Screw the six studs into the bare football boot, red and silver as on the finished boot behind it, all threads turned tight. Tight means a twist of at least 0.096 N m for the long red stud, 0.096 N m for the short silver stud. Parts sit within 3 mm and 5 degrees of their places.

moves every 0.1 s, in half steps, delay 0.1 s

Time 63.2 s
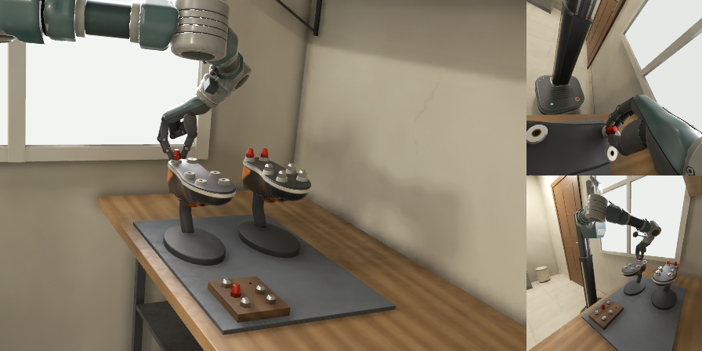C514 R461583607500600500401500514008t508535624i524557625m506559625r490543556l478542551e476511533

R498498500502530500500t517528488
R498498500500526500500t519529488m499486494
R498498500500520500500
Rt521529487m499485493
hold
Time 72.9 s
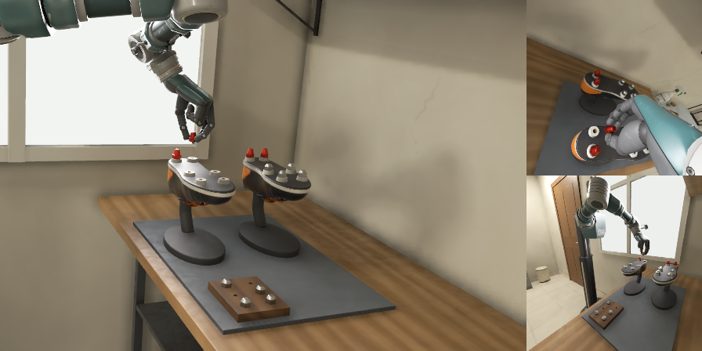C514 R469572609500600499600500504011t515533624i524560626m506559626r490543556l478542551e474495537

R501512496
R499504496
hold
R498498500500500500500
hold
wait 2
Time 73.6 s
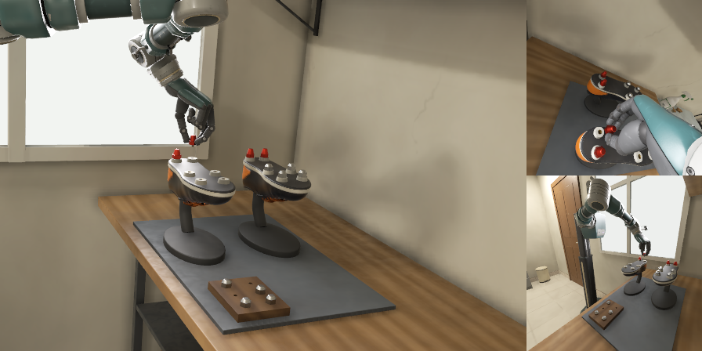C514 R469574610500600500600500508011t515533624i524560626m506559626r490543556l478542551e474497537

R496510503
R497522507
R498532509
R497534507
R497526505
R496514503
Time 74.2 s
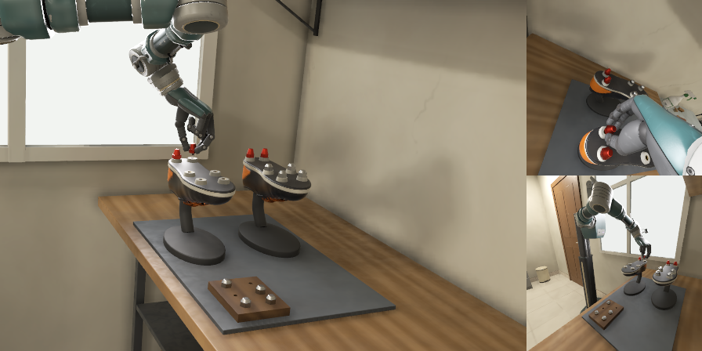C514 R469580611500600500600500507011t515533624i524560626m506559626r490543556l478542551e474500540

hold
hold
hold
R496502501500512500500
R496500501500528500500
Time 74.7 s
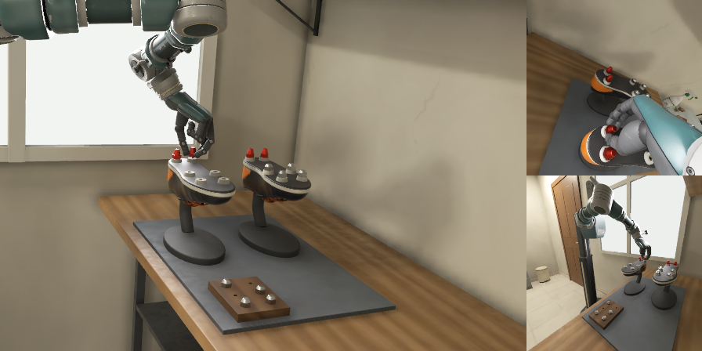C514 R469582612500600500600500507011t514533624i524560625m506559626r490543556l478542551e474501540

R496502503500550500500e491506540
R496502501500570502500
R496500501500590500500t504510497i499495499m500496498r500500499
R496502501500602500500e480514563
R496502501500608500500e476502564
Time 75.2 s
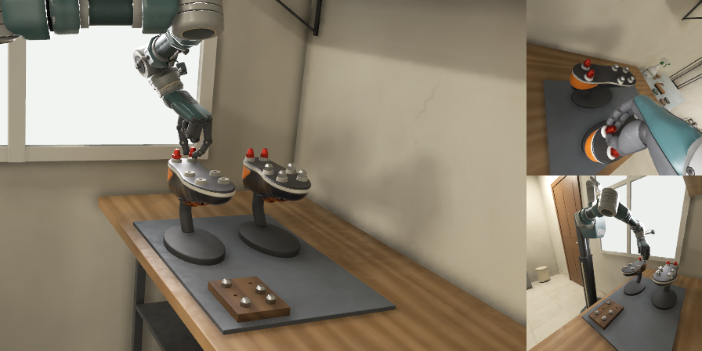C514 R469582612500600500591500459011t514533624i524560625m506559626r490543556l478542551e472503550

R498500500500610500500e476496556
R498500500500612500500e480498543
R498500498500608502500e486502531
R498500498500596502500
R498500498500580500500
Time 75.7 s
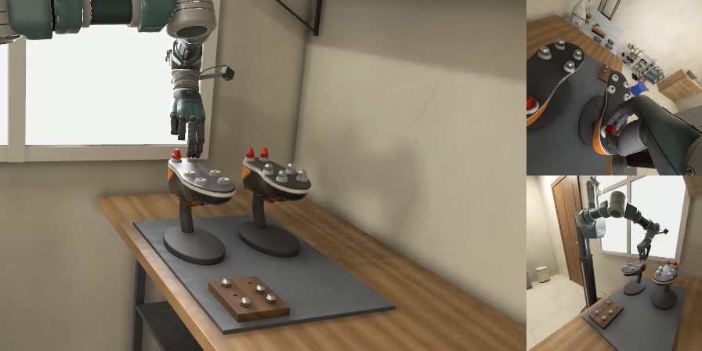C514 R469582612500600501509501400011t515533624i524560626m506559625r490543556l478542551e466504563

R498500498500558500500
R498500498500538500500
R498500498500518500500
R496500499500506500500
hold
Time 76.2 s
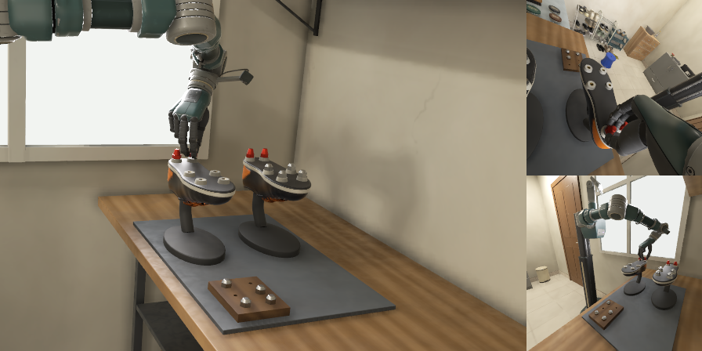C514 R469582612500600500471500404012t515533624i524560626m506558625r490543556l478542551e467506562

hold
R498496498500498500500t501505499i499497499m500498499
R498494498500492500500t499500500i500501500m500501500
R498488498500480500500t500499500
R496482501500466500500t500499500i500502500m500502500
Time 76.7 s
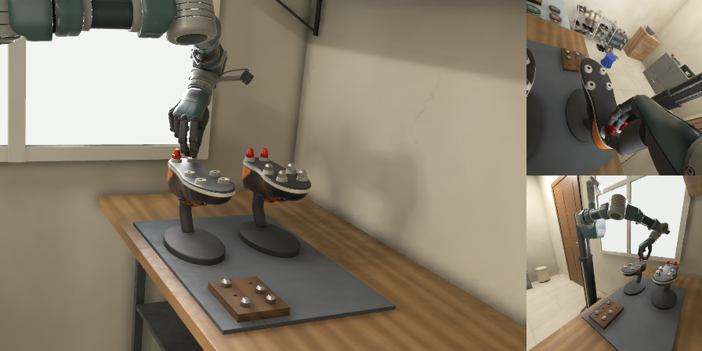C514 R469581612500600500473500404013t515532625i524560626m506559625r490543556l478542551e467506562

R496482501500444500500t500498500i500502500m500502500
R496484501500422498500t500499500i500503500m500504500r500499502l500499501
R498486500500404498500r500498506l501498505e498462492
R498490500500392500500r500499504l500499504
R496494499500388500500r500499503l500499503
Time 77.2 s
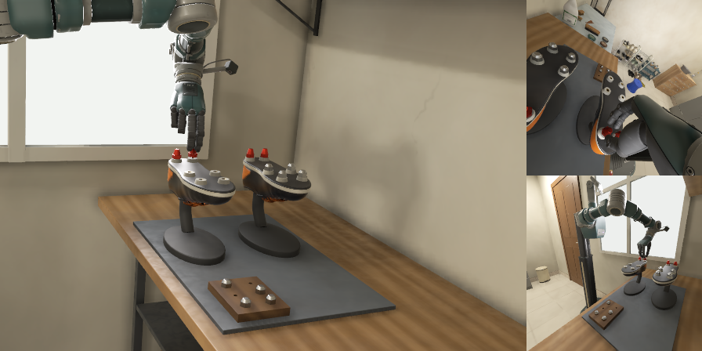C514 R469577612500600501529501404018t515530624i524564626m506563625r490542558l478540553e467499561

R496498499500388498500i499499500r500498504l500500502
R498498500500388498500
R498498500498388500500l501500502e516470436
R496498501500390500500r500500502
R494500499500390500500l500500502e525508406
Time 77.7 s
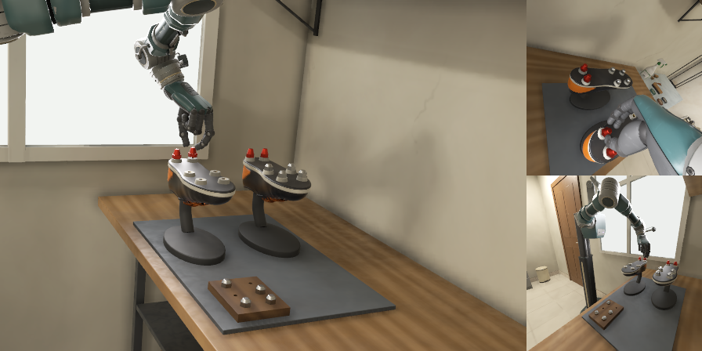C514 R469577612499600500597501475018t515530624i523563626m506563625r490539564l478540557e470491549

R496500499500388500500r500501501l500500502
R498502498500388500500r500501501e522534380
R498502500502388500500
R500506498502392500500
R500506500502404500500e499516433
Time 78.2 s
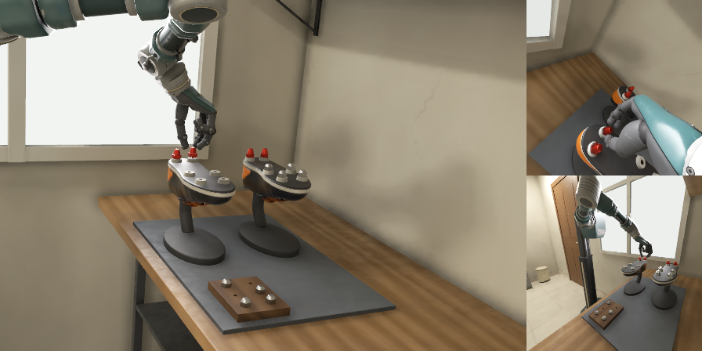C514 R469578612499600499572501569018t515530624i523563626m506563625r490540566l478540559e474495523

R500506502502418500500
R500504502502438500500e498504480
R502500502502458500500e500510488
R500500500500478502500
hold
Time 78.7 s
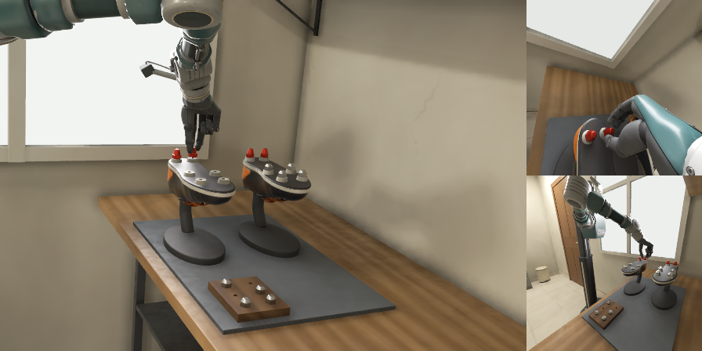C514 R469579612501600499514501599018t515530624i523563626m506563625r490540566l478540559e474496514

hold
hold
Rt500505500i500494500m500495500
hold
Rt500505500i500493499m500495500
R496500499500502498500t500505500i500493499m500495500
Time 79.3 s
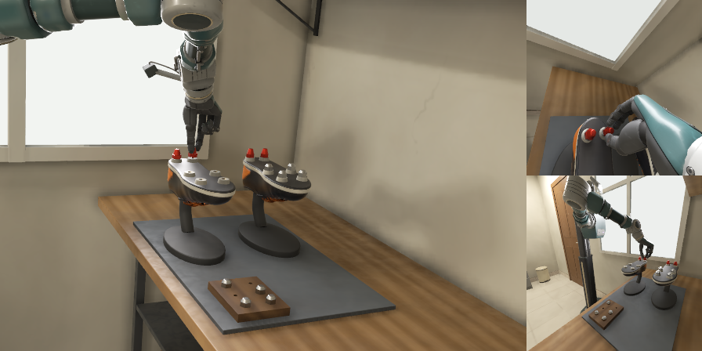C514 R469579612500600499510501599011t515534625i523559626m506560625r490540566l478540559e474497513

Rt500500499i500494500m500495500
R498500498500502500500t500499500i501500500m500497500
R498500498500506500500t501506498i499499499m500498498r500500499
R496502499500510500500t501512497i499497498m500496497r500500497l501500498
R496500499500520500500t501515495i498494497m499494496
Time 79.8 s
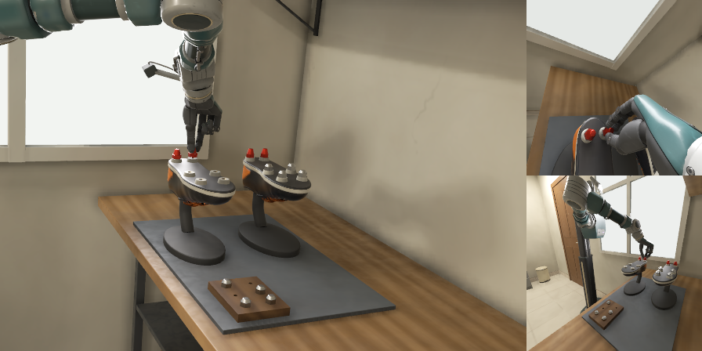C514 R469579612500600499513501599006t515535624i524555626m506557626r490540566l478540559e474497513

R496500499500534500500t501513496r500500497l501500497
R496502501500556500500m499492497r500500497e505536505
R496500501500576500500t502511497r500500497l500500498
R496500501500596500500r500500497l500500498
R496502501500610500500
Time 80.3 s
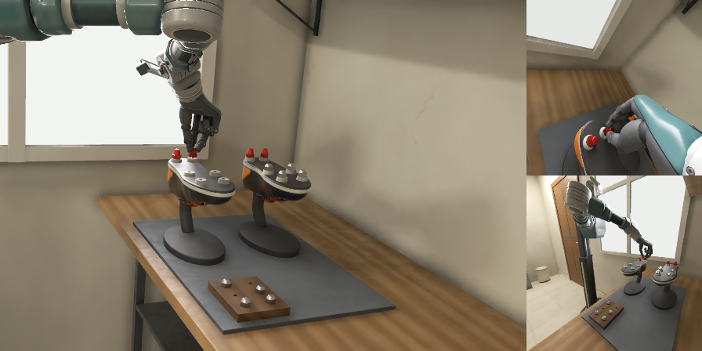C514 R469579612500600500550500586003t514538624i523554625m506558626r490540561l479540556e475502514

R498502500500616500500t502511496m500492496r500501497l500501498
R498502500498616500500e494510607
R498502500498614502500r500501498l500501498e486498609
R498502498498614500500
R496502499498616500500m500493497r499501498l500501498e479504590
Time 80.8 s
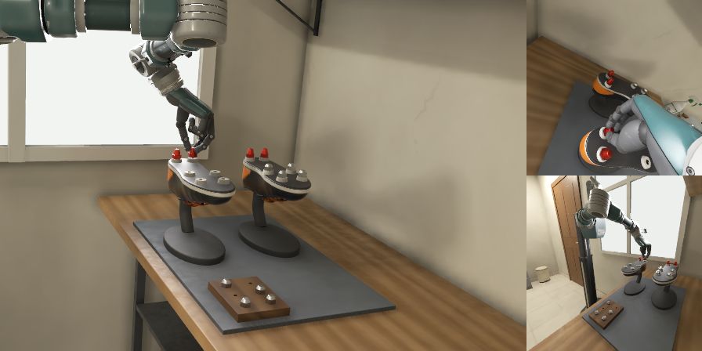C514 R469579612500600500600500503003t514537624i523554625m506557625r490541558l479541553e475505538

R496502499498616500500e470478589
R495502497500616502500e467462582
R497502496500616500500i499495499r500502499e473480560
R497502496500616502500e478496547
R496502499500616502500
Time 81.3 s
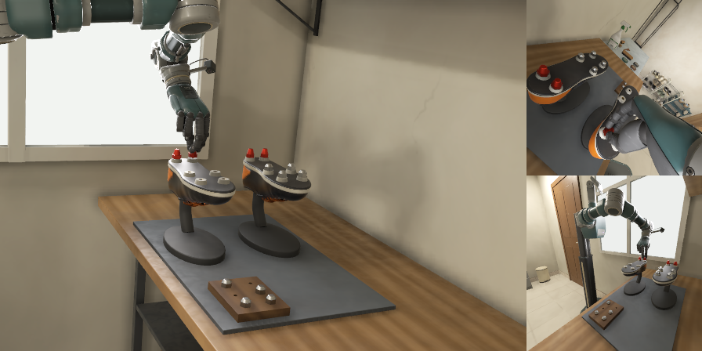C514 R469579612500600500554500416003t515537624i523554625m506557625r490542556l478542551e468501559

R496502499500614502500e495522515
R496502499500614500500
R496502499502616500500
R496502499502616500500
R496502499502614502500
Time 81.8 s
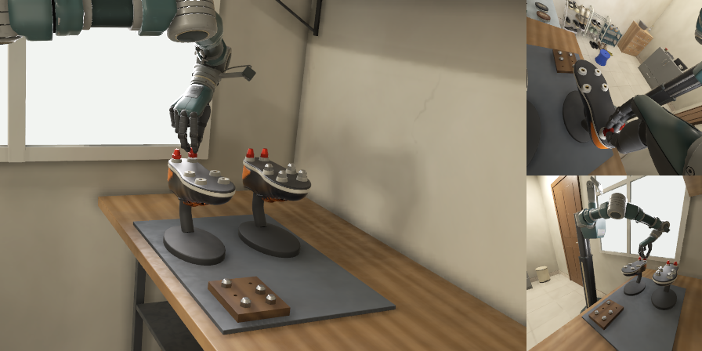C514 R469579612500600500455500411003t515536624i524553625m506556625r490543555l478542551e467505561

R496502499502614502500
R496502499502616500500
R496502499502616500500
R496502501502616500500
R498502500502616500500
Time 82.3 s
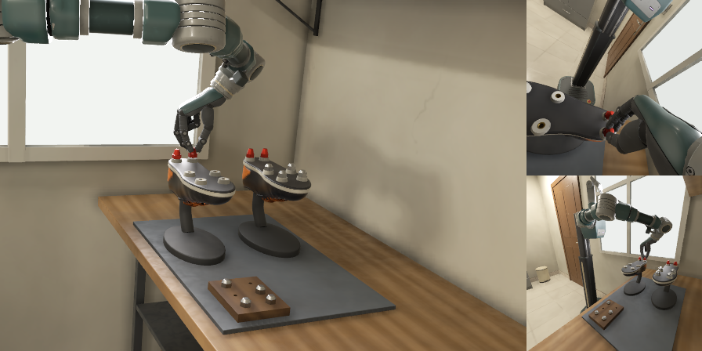C514 R469579612501600499400501493003t514536624i523552625m506556625r490543555l478542551e474508543

R498502500502616500500
R498502500502614500500
R498502500504600499500
R498502500504582499500e494464450
R498500500502560500500
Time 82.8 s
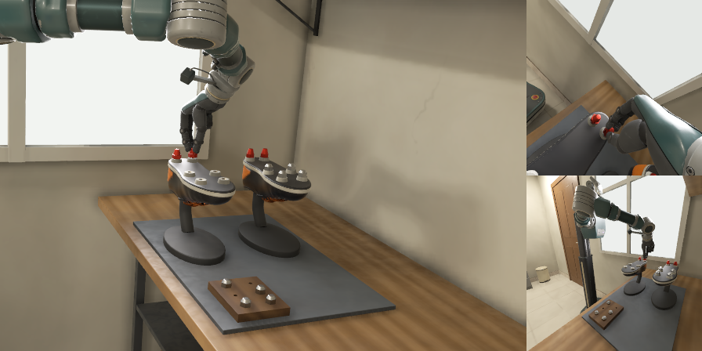C514 R469579612500600499440501580003t514536624i523553625m506557625r490543555l478542551e476504519

R498500500502538500500
R498500500502518498500
R498500500502506498500
hold
hold
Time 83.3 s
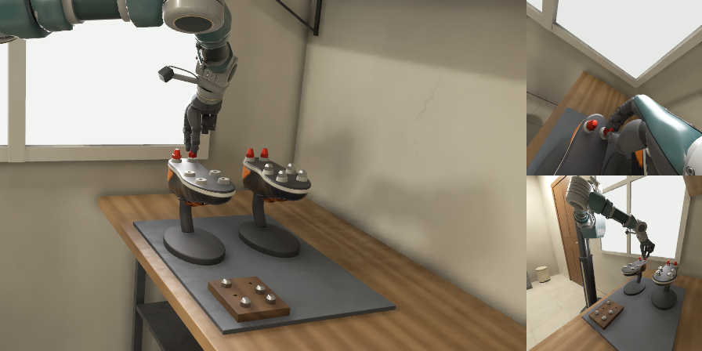C514 R469579612500600500468500595003t514536624i523553625m506557625r490543555l478542551e475498516

R498500500500498500500t501507498i500498499m500497498
R498498500500492500500t500499500i500499500m500499500
R498496500500480498500i500501500m500501500
R498492500500466498500t500498500i499502500m500502500
R498490500500442498500t500498500i500502500m500503500
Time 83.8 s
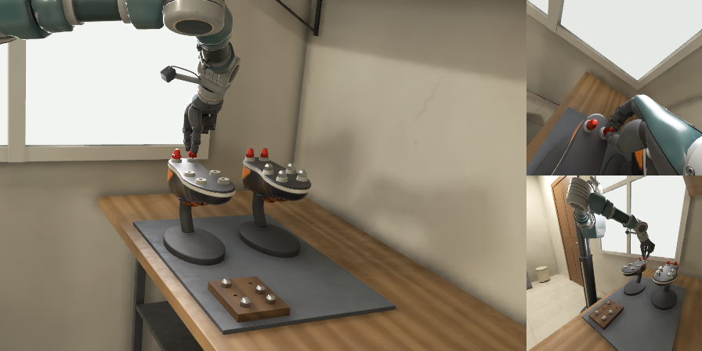C514 R469579612500600499462500593005t514535624i524554625m506557625r490543555l478542551e475499516

R498492500500420500500t500497500i500503500m500503500
R496494501500402500500t501496500i500508500m500505500r500498504l500499503
R496496501500392500500
R494496501500386500500i500505500r500498507l501498506
R494498501500384500500r500500504l500499503e485506611
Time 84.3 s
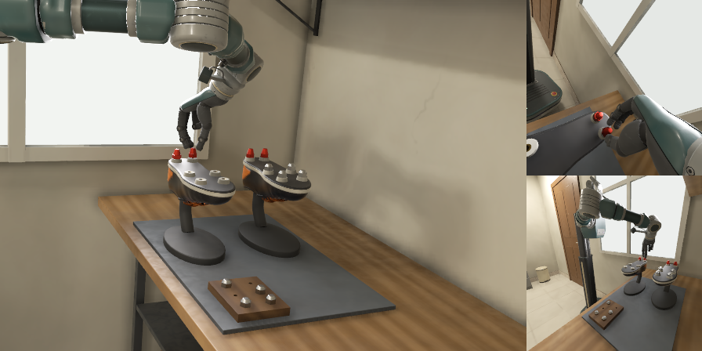C514 R469577612501600500410500543016t514531624i524562625m506563625r490542558l478541553e476507529

R496498499500384498500r500500504l500500503
R498498498500386498500r500500502l500500502
R498500498498386498500r500500502
R498500498497386496500r500500502
R498498500499384496500l501500501
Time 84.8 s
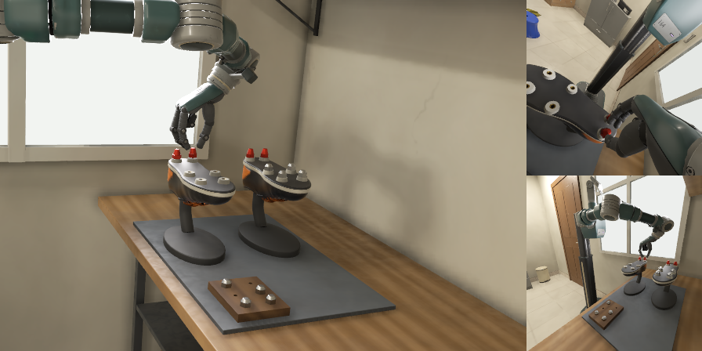C514 R469577612499600501417500445018t515530624i524563625m506564625r490541564l478540558e471508553

R498498500499384496500r500499501e476464545
R500498500499386496500r500499501e480454532
R500498500500386498500l500499501
R498498498500386498500
R498498498500386498500e501464485
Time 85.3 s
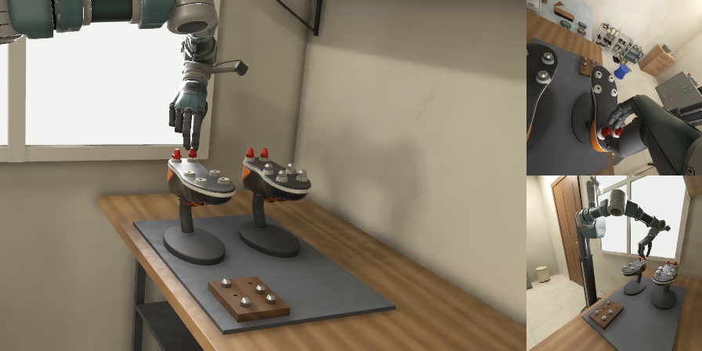C514 R469577612499600501505501400018t515530624i524563625m506564625r490540566l479539559e466500562

R498498500500386498500
R496500501498386500500e513478461
R496500501498386500500
R498498500500386500500
R498496498502388500500
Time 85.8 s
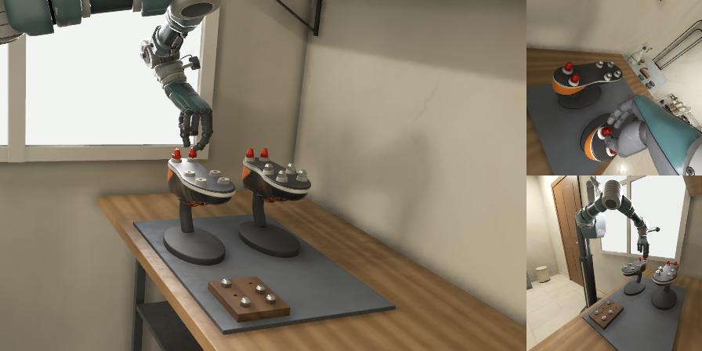C514 R469577612499600499589500454018t515530624i524563625m506564625r490540566l479539560e469493554

R496498499500388500500
R496500499500386500500e526524389
R496502501502386500500e523540377
R500506498502390500500e514544383
R500506500502392500500
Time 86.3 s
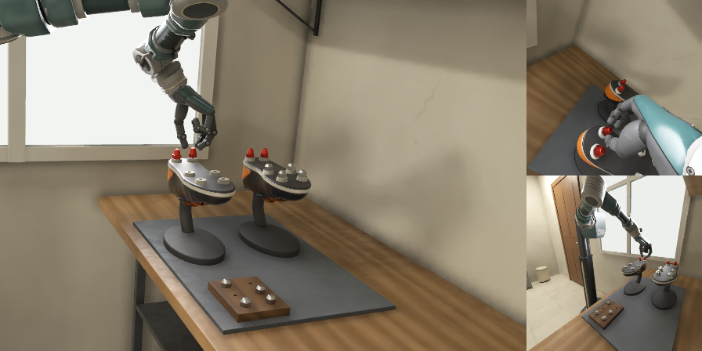C514 R469578612499600499585501552018t515530624i524563625m506564625r490540566l479539560e474494528

R498506500502404500500e500524427
R500504502502416500500
R500504500502436500500
R502500502502456500500e498502492
R500502500500476502500
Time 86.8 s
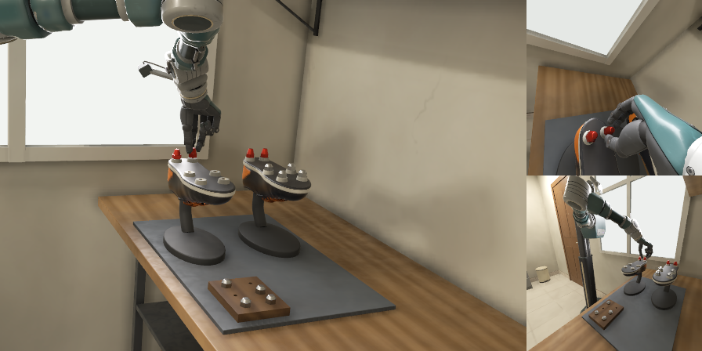C514 R469579611501600499520500598018t515530624i524563625m506564625r490540566l479539560e474497513

hold
hold
R496498501
Rt500501500i500498500m500498500
Rt500504500i500495500m500495500
Ri500495500
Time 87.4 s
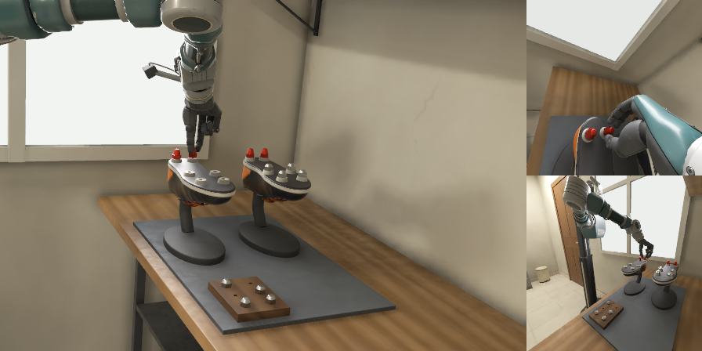C514 R469579612500600500510500600017t515531624i524562625m506563625r490540566l479539560e474498513

R498500498500502498500t500504500i500495500m500495500
Rt500504500i500495500m500495500
Rt500504500i500495500m500495500
R496500499500502500500t500502500i500499499m500500499
R496500499500504500500t501504499i499498499m500497498r500500499
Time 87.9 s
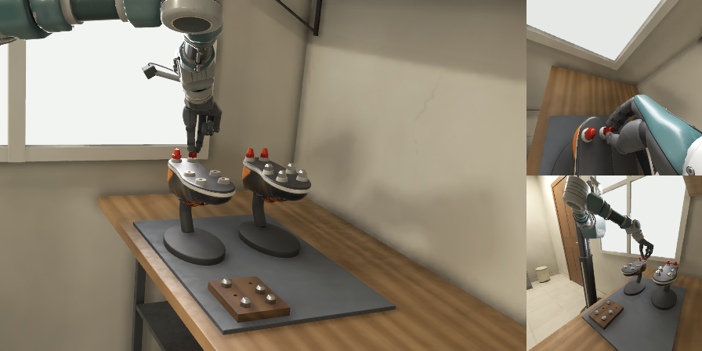C514 R469579612500600500511500599006t515535625i524556626m506557626r490540566l479539560e474498513

R496500499500508500500t501509497i499496498m500495497r500500497l501501498
R496500499500518500500t501512496i498493498m500493497
R496500499500532500500r500500497l501500497
R496500499500552500500t502511496m500491496r500500497l500500497e503530506
R496500499500572500500r500500497
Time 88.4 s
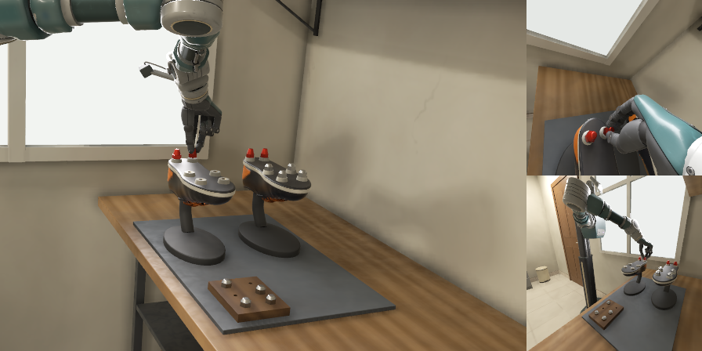C514 R469579611500600500529500596004t514537624i523555625m506558626r490540563l479539557e474499513

R496502501500592500500i499494498r500500497l500500498
R496502501498606500500m499491496r500500497l501501498
R496502501498614500500
R496502501500616500500m499491496r500501498l500501498
R496500499500616500500e488502608
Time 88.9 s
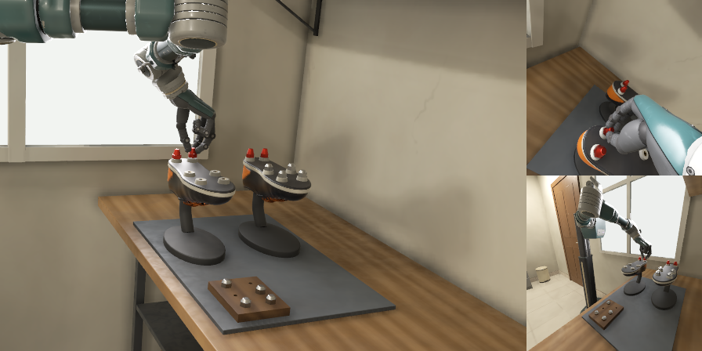C514 R469579612500600500593500538004t515537624i524554625m506557626r490540559l479540553e476505526

R496500499498616500500
R496500499498614502500t502512496r499501499l500501498e478506596
R496502499498614502500e474484586
R496502499498614500500e469466581
R498500498498616500500i499495498r500501499e470476569
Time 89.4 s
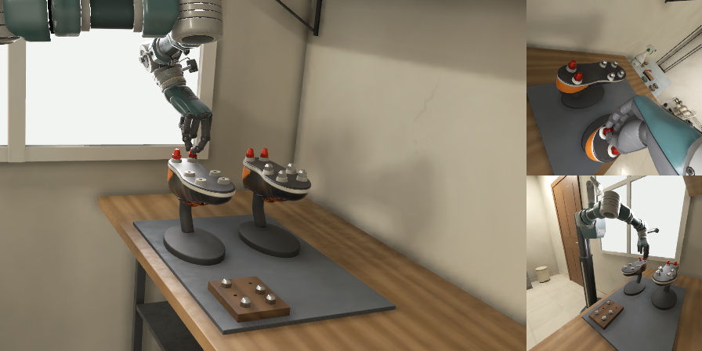C514 R469579612499600500580501440004t515536624i524554625m506556625r490541557l478542551e471505551

R498500498500616500500e475488552
R498500498502614500500
R496500499502614500500e495524517
R498500498500614502500
R498500498500614500500
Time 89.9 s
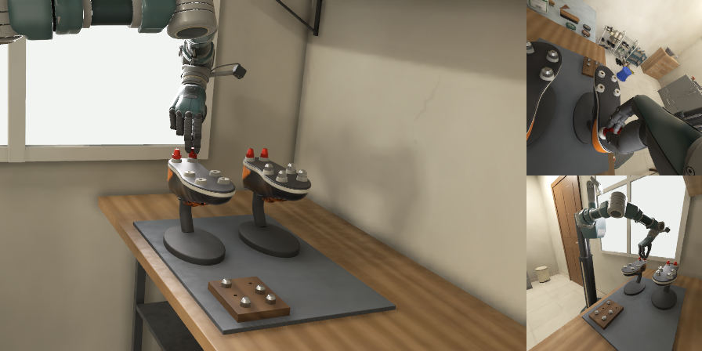C514 R469579612500600500488500401004t515536624i524554625m506556625r490542556l478542551e467503562

R496500499500614500500
R495500497502614500500e522518455
R496500499502614500500
R496500499502614500500
R498500498502614500500
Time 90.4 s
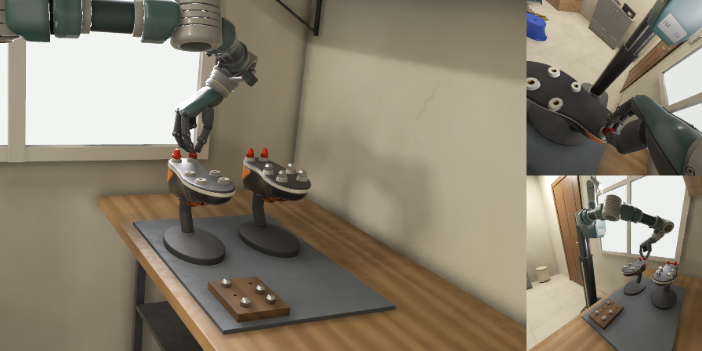C514 R469579612500600500409500459004t515536624i524554625m506556625r490542556l478542551e471508553

R498500498502614500500
R498500498502614500500
R498500498502614500500
R498500498502614498500
R498498498502602498500
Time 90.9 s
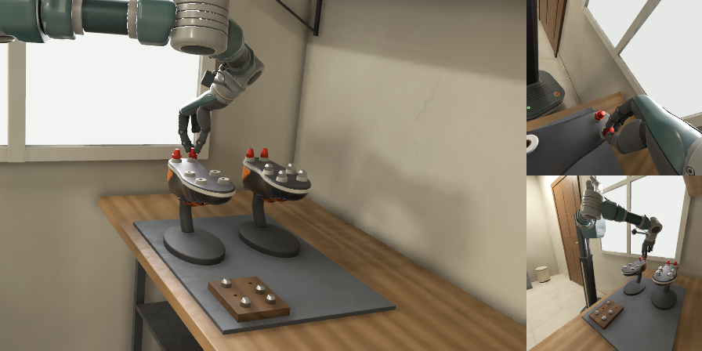C514 R469579612500600500418500557004t515536624i524554625m506556625r490542556l478542551e476508528

R498498498502586500500
R498498498502564500500
R496498499502542500500
R496498499502520498500e497480493
R496498499500506498500
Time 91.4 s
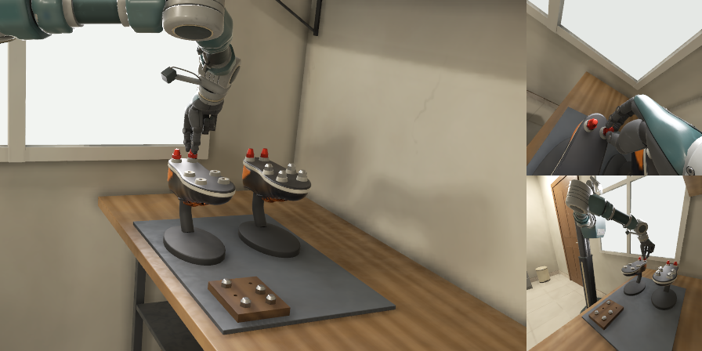C514 R469580612499600500466500594004t515537624i524554625m506557626r490542556l478542551e475501515

hold
R496498499500500500500
Rt502510497i499496499m500493497r500501500
R498498498500498498500t501504499i499498500m500497499
R498496498500494498500t500499500i500500499m500501500r500499500
